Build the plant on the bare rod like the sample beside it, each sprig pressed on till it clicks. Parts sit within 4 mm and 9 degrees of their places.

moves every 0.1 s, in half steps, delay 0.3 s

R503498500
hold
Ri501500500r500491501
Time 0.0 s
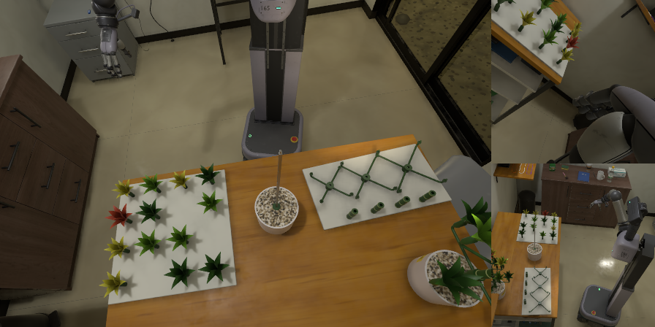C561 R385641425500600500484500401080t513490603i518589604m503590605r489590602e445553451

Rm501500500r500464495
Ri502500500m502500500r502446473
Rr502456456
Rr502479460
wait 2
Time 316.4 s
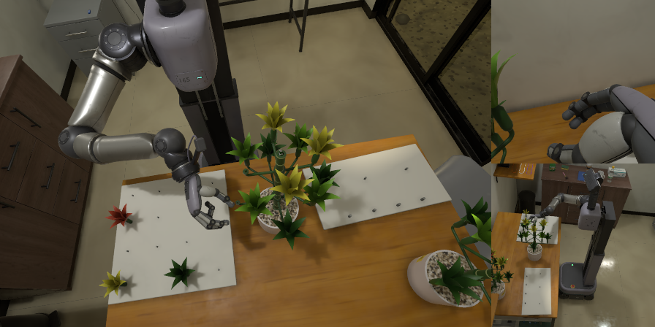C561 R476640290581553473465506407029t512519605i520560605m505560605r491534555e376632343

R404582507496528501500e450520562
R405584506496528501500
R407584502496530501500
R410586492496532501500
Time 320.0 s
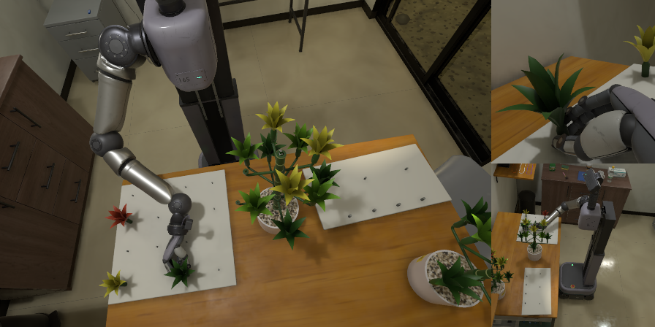C561 R441696263550550430419500442009t513528606i520550606m505551606r491534555e383651352

R501472502t501511496i499494498
R501460502t501510497m500494498r500500498
R501458502r500500498
R501468502
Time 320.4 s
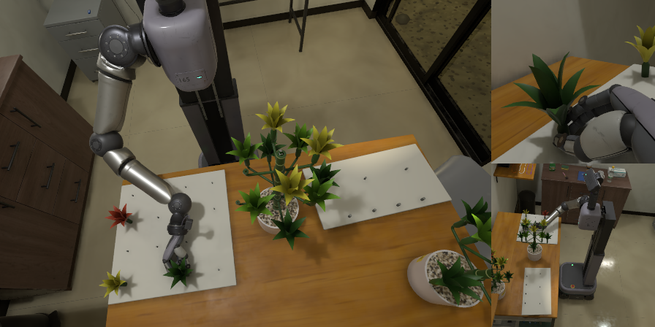C561 R441695263551550430419500442007t513531604i520551605m505550605r491534553e382652352

Rm499495498r500500498
hold
Rr500501498
hold
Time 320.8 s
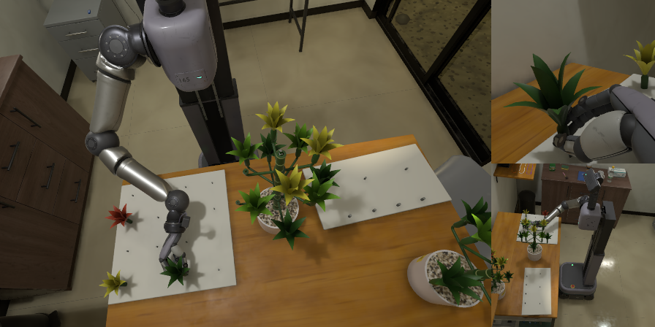C561 R441689264551550430419500442007t513530604i520550605m506550605r491534551e380650352

R501496502500498500500
R507482509500494500500r500501498
R515464519500486500500
R526444533501474502500
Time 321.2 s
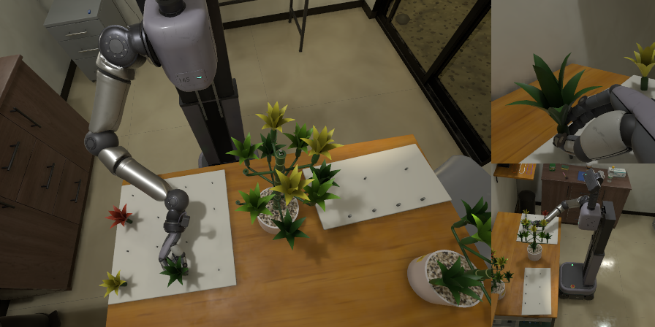C561 R441689264551550430419500442006t513530604i520550605m505550605r491535549e380650352

R535432544501464502500e453468509
R542424553500456503500
R546420558500454503500
R550420560500452503500
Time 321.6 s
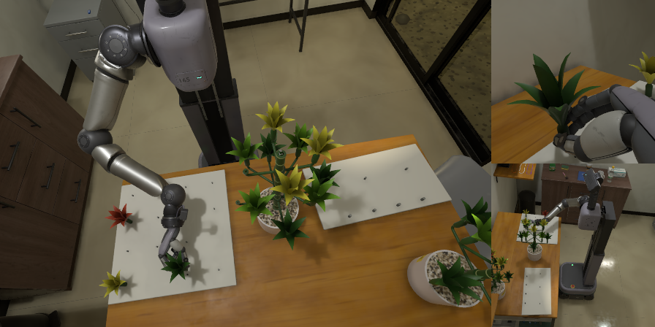C561 R444681268559551437427500432006t513531604i520550605m505549605r491536547e375645352

R554422559501452504500
R559422555499452506500
R564420552498452507500e484456487
R568420551499452506500e494458482
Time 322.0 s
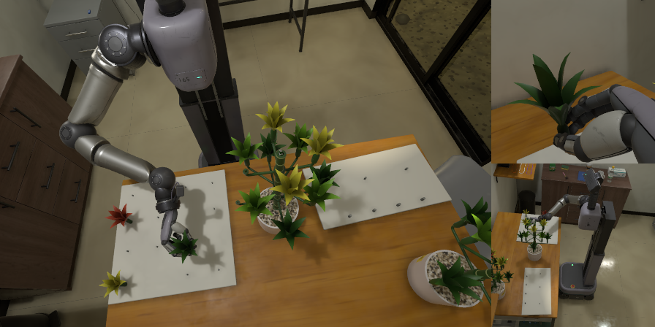C561 R453667279573552456449499414006t513531604i520550605m505549605r491536547e367637353

R571418551500452503500e500456477
R570422550500456503500e507458474
R566432545498458501500
R557448537500466500500
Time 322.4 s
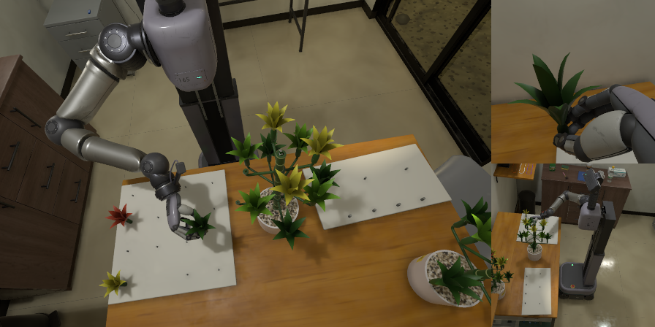C561 R465653289581554478476497403006t513531604i520550605m505549605r491536547e366630350

R545464525500476500500
R527480515
R513492507500494500500
hold
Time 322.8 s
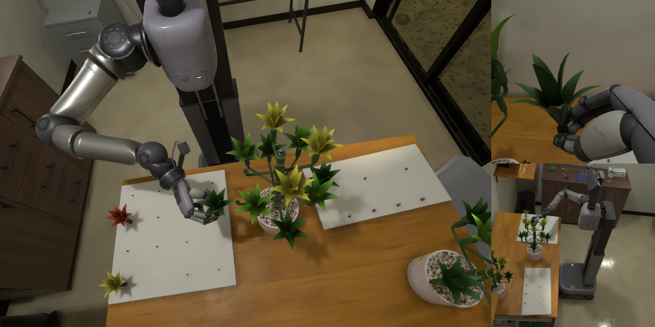C561 R475644296584555496497497400006t513531604i520550605m505549605r491536547e368624345

hold
hold
R503498500
R504500502
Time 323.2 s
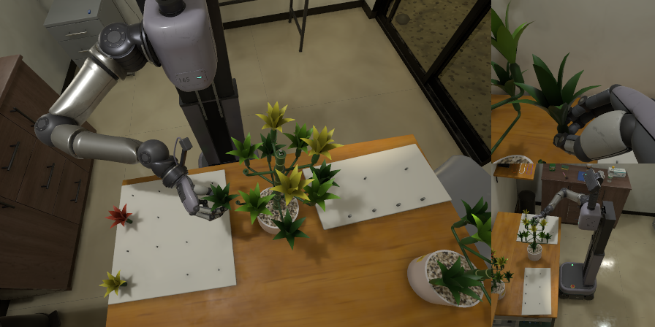C561 R476643297584555498500497400006t513531604i520550605m505549605r491536547e368623345

R516502510499500498500
R526506520499500496500
R533508525
R531510524499500496500
R525510519
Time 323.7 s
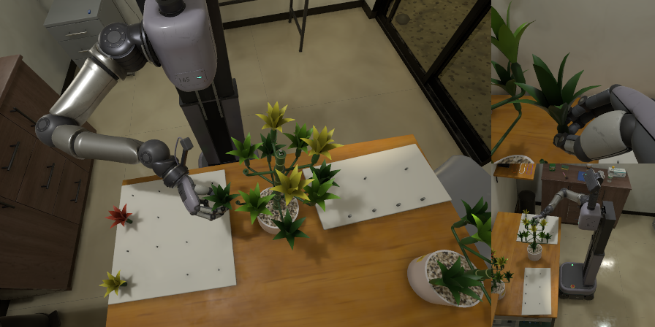C561 R477643298584554498500496400006t513531604i520550605m505549605r491536547e369623344

R518510514500500497500
R510506510
hold
hold
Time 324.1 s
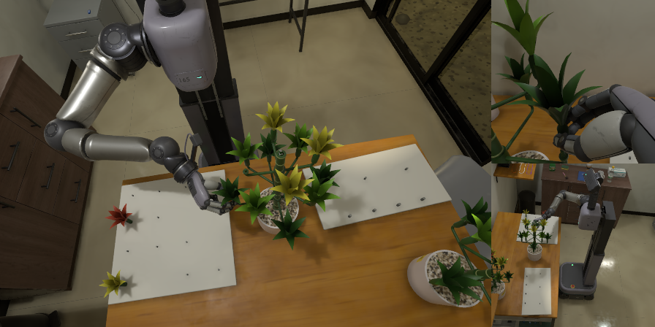C561 R483645301585552498500496400006t513530605i520550605m505549605r491536547e372627343

hold
R503502500
R501506502t500510497
R501508502
R501510502
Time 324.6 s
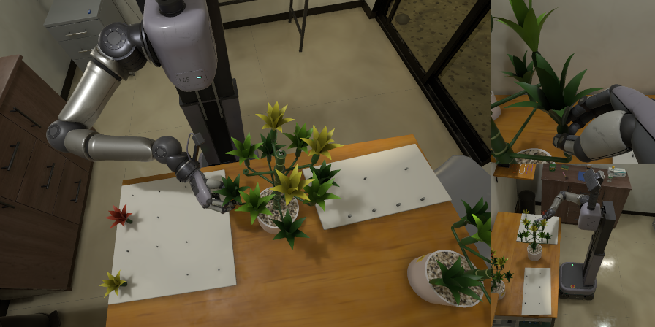C561 R483646302586552498500497400007t513530605i520550605m505550605r491536547e372628343

R501510502
R501512502
R501512502
R501512502
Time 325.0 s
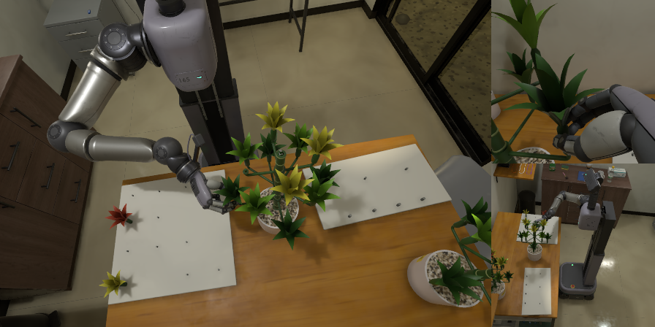C561 R483647302586552498500497400007t512530605i520550605m505550605r491536547e372629344

R503508500
hold
hold
hold
